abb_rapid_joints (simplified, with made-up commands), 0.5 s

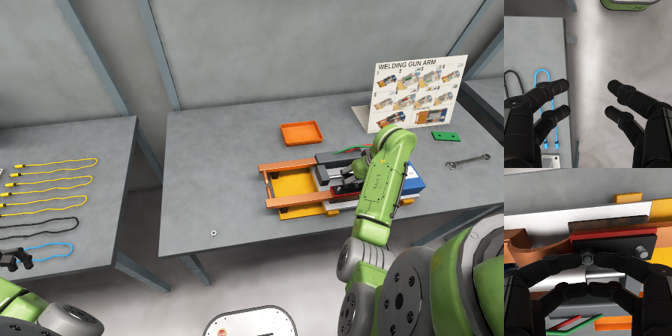R joints 32 2 33 78 137 131 15, 487 -426 107, 17 -1 -99, 6 100 0, 11, tips 18 -14 130, 18 14 131, -18 7 128, -18 -7 128. L joints 57 -19 80 53 62 -150 6, 303 535 183, 0 0 -100, -100 0 0, 45, tips 18 31 147, 18 -30 147, -18 -30 147, -18 30 147. Torso joints 800. Base. Head -9 54. Camera 105 -10 804, 57 -9 -81, -15 -99 0
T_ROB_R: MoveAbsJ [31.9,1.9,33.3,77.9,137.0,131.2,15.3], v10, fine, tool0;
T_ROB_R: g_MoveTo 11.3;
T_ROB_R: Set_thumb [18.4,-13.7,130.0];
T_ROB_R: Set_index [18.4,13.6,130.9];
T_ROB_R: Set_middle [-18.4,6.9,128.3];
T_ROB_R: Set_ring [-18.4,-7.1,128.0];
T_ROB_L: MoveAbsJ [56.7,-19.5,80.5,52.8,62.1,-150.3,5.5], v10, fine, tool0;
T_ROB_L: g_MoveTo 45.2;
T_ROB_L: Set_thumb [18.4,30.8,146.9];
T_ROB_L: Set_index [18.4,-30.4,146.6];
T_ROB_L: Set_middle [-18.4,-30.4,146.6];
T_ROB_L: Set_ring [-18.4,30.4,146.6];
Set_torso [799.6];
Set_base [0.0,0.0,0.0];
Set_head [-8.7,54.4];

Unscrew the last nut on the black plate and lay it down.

T_ROB_R: MoveAbsJ [33.7,1.7,44.4,61.7,136.2,140.4,-59.7], v150, fine, tool0;
T_ROB_R: g_MoveTo 0.0;
T_ROB_R: Set_thumb [18.4,-10.8,128.8];
T_ROB_R: Set_index [18.4,5.5,127.1];
T_ROB_R: Set_middle [-18.4,7.0,127.5];
T_ROB_R: Set_ring [-18.4,-7.1,127.1];
T_ROB_L: MoveAbsJ [56.6,-19.5,80.5,52.8,62.1,-150.3,5.6], v10, fine, tool0;
T_ROB_L: g_MoveTo 45.5;
T_ROB_L: Set_thumb [18.4,30.8,147.0];
T_ROB_L: Set_index [18.4,-30.8,146.7];
T_ROB_L: Set_middle [-18.4,-30.8,146.7];
T_ROB_L: Set_ring [-18.4,30.8,146.7];
Set_base [0.0,0.1,0.0];
